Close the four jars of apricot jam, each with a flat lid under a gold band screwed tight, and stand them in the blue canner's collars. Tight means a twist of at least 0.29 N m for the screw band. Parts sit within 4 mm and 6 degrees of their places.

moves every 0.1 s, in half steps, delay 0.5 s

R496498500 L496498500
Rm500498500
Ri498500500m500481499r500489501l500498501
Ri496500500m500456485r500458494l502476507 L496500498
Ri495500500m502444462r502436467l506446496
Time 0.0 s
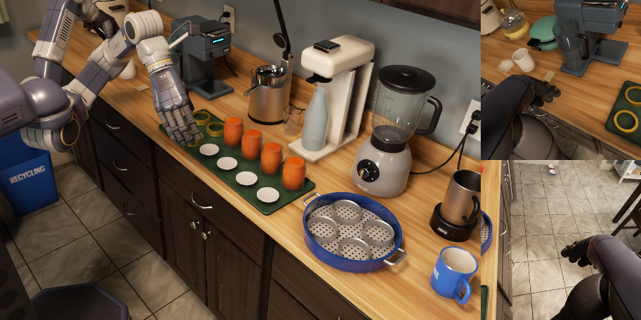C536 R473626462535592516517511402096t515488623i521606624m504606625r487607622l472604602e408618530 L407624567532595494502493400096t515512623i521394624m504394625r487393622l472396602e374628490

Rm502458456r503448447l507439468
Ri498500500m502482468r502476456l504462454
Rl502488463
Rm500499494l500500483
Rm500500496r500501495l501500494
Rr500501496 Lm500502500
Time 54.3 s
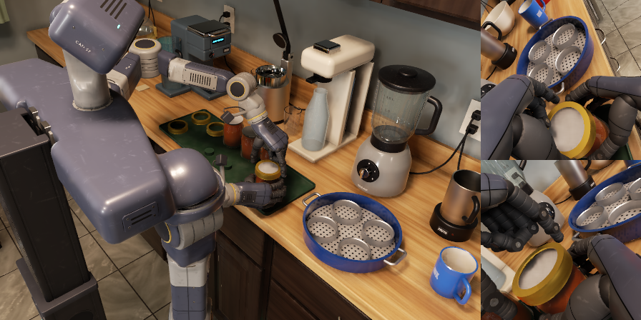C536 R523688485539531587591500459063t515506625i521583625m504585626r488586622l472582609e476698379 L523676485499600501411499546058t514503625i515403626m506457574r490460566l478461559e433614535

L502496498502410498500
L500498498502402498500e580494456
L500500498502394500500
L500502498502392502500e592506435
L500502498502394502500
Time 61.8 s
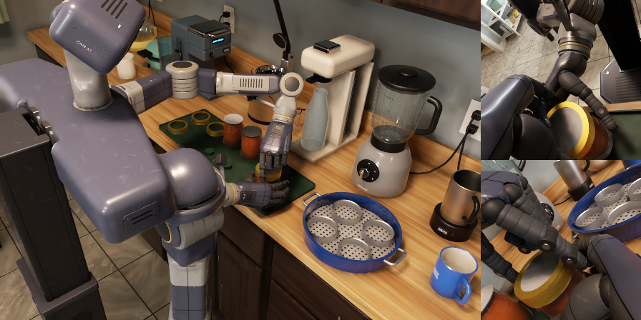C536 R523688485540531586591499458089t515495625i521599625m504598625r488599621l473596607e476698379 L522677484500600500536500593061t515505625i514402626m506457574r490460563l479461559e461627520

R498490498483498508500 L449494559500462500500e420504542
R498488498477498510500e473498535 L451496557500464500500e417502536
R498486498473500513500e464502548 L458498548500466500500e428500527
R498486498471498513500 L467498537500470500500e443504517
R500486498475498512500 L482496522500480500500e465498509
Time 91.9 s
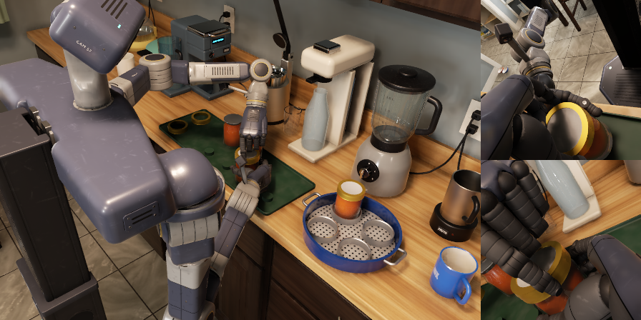C536 R508690504460531586591500542076t518502625i520593625m504593625r487593622l472589609e475698379 L508677503500600500517500599054t518500625i515406626m506456563r490457556l478458551e441628532

L496474500500478500500m500500502
L484468518500470500500r500499502l501500501
R498498498 L469470535500466500500
L458480548500464500500e430488521
Re498500504 L453490557502462500500
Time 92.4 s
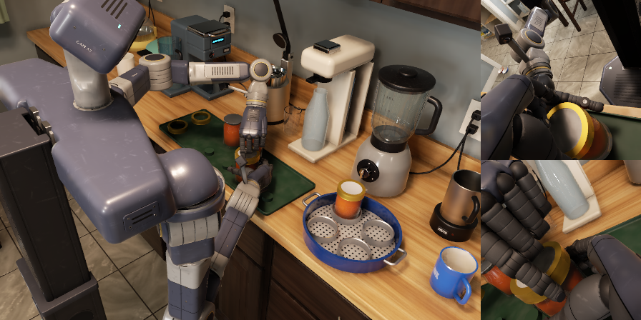C536 R508690504460531586591500542088t515495625i520598625m504599625r487599622l472599605e475698379 L508676503500600500514500599061t515505625i515402626m506456573r490461564l478461558e440628533

R498494498492498497500 L451496559502462500500
R494488499481496492500 L453496555500464500500
R498486500475498486500 L462498544500468500500
R500484500470500485500 L475498531500474500500
R502484498468500485500 L487498513500484500500
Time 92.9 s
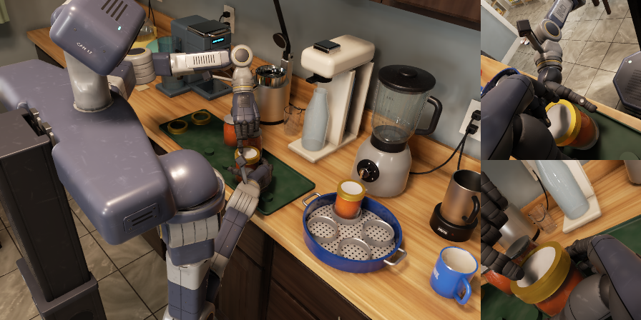C536 R508690504460531586591500542088t515496625i520598625m504599625r487599622l472599605e475699380 L499670514500600500482500598061t515505625i515402626m506457574r490460565l479461559e422625538

R502482498468500485500 L496498502
R502482498471500487500
R502484498477500488500
R500490498485500491500
R500496496
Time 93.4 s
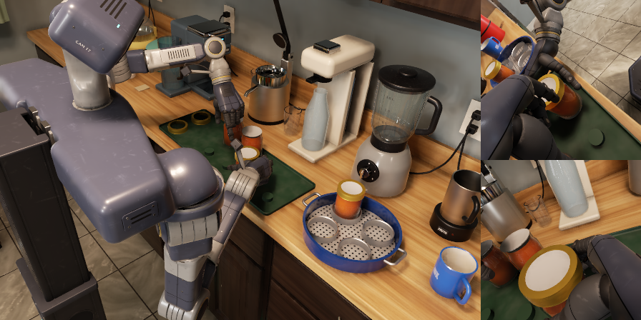C536 R508687504463555575590500544088t515496625i520598625m504599625r487599622l472599605e471697392 L490670525500600500456500590061t515505625i515402626m506457574r490460565l479461559e407626538

hold
hold
hold
hold
Le504510500
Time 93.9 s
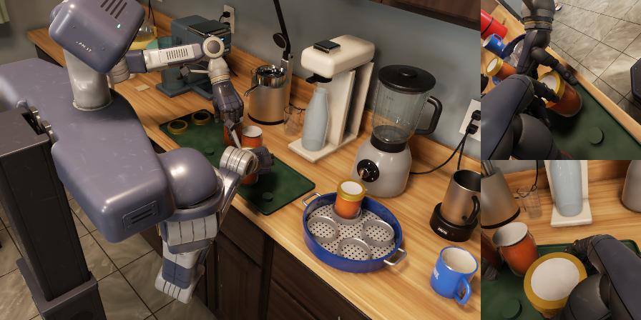C536 R508685504469571563590500544088t515496625i520598625m504599625r487599622l472599605e468694403 L490670525500600500456500590061t515505625i515402626m506457574r490460565l479461559e407626538

Le506534497
Le512554495
Le515560493
Le519558490
Rt500501500i501497500m500497500r500498500l500499501 L500498496500498500500e519554488
R500498498t500509500i501489500m500489500r500489500l501492504 L500498498500462500500e485546487
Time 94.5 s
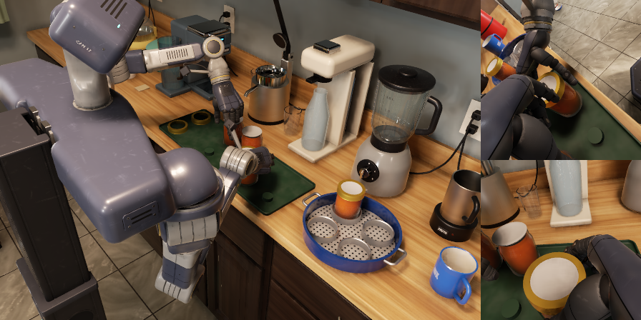C536 R508685503469571563590500544088t515496625i520598625m504599625r487599622l472599605e468694403 L490670525500600500456500590061t515505625i515402626m506457574r490460566l479461559e408629538

R498496500502500502500t500510500i500488500m500488500r500488500l501490504 L500500496502418502500
Rt500509499i500488500m500488500r500488500l500489503 L498498496502396500500
Rt500496499i500495500m500495500r500495500l500493501 L498496496500392498500e430514484
Rt500502500i500498500m500499500r500495500l500495500 L500498496500394500500e449506489
Rt501520500i500492500m500496499 L502500496500396500500e490538483
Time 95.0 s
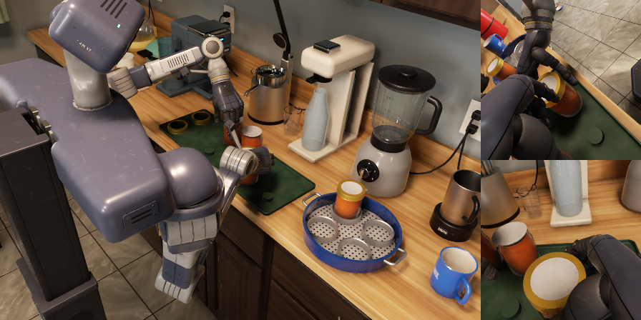C536 R508685503469571563590500544085t515496625i521596625m504597625r487598622l472598606e468694403 L490670525500600500452500588061t515505625i515402626m506457574r490460566l479461559e409644535

R500500496t502536497i499484499m500492499 L499498508500422498500e508550481
Rt502541493i499479497m501488498r501494499 L490498527500456498500
Rt501538493 L482502548500472500500
Rt501539492i499476496m501485497r501493499l500498500 L476504567500470502500
R500490498 L471504579500466502500
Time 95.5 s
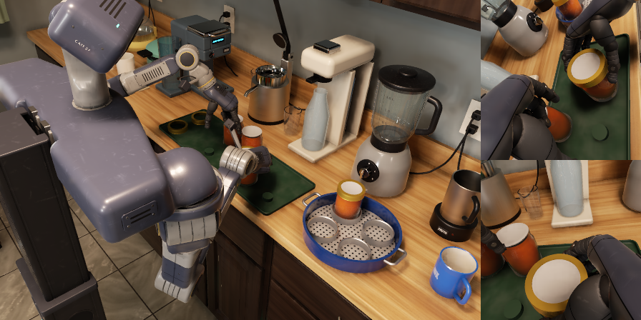C536 R508684504469570564590500544068t515502624i521585625m504587625r487584622l473584609e468694403 L490670525499600501400499509061t515505625i515402626m506457574r490460566l479461559e395652531

R502474496m500485498 L470502589500464500500
R505460491 L468502591502464500500e482494498
R510452483t501537493i500479497m501487498 L466504592502464500500e484488502
R529456463t501536494m501487498 L466504592502466500500
R553466441t501534495i500480498 L469502593502466500500
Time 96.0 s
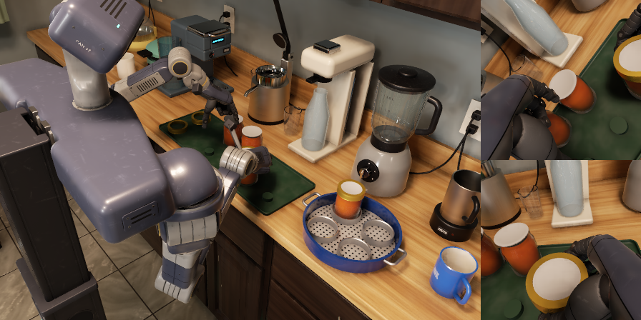C536 R508684504469570564590500544063t516507625i521584625m504586625r487584621l473582609e468694403 L486670538500600500406500467061t515505625i515402626m506457574r490460566l479461559e392655528

R567474425500502500500t501533495i499481498m500488498 L470502591500464500500
R573480421 L470502591500464500500e507484509
R573484419t501532495i499482498r501494500 L468506591502464500500e509482509
R573484419500502500500 L468510591502466500500e513486509
R573486421 L475534573502466500500e516500504
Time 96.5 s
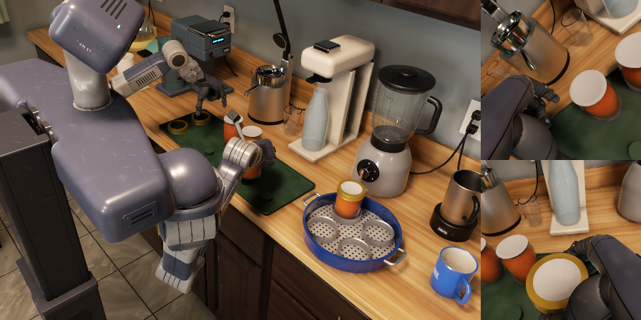C536 R513675499469570564590500544063t515506625i522583625m504586625r487583621l473582609e469693409 L477672565500600500422500437061t515505625i515402626m506457574r490460566l479461559e389653528

R573490421 L481564550502464502500
R575492419500502500500 L490578525502464500500
R577492418e555484531 L499578506502466500500
R575492421e561478532 L502564496502470500500
R577494422500502500500t501532496e569474524 L501542494502478500500
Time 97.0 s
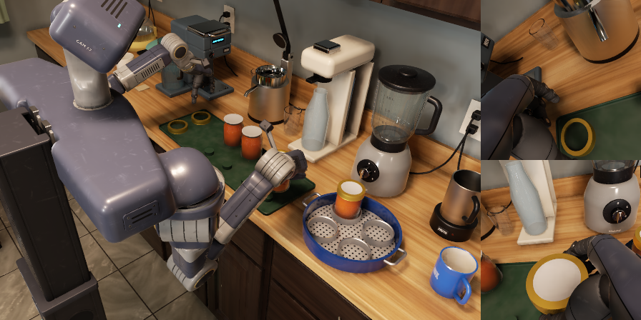C536 R533671477470570564591501542064t515506624i521583625m503586625r487583622l473582609e477692412 L468675591500600499448500415061t515505625i515402626m506457574r490460566l479461559e391650530

R582494430e576470517 L499522494500486500500
R589494437e582466512 L498508496
R596494455m501488498e583462508
R600494474t502534495
R600496493500502498500t502536494i499481497
